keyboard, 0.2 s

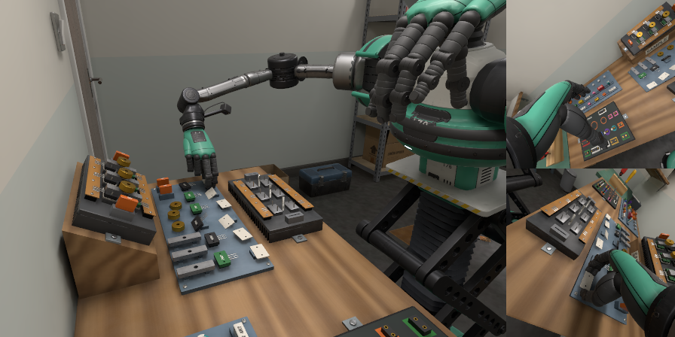R -124 363 808, 0 100 -1, 38 -1 -93, 36, tips 15 21 124, 24 72 126, 7 71 125, -10 40 61, -21 40 55. L 181 68 356, 0 100 0, 92 0 39, 96, tips 15 12 123, 21 -106 124, 4 -106 125, -13 -107 122, -28 -104 102. Base. Camera 387, 0 38 93, 100 0 0

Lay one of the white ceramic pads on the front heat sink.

R> d4 r22 s1 x15 ring 0 1 -1
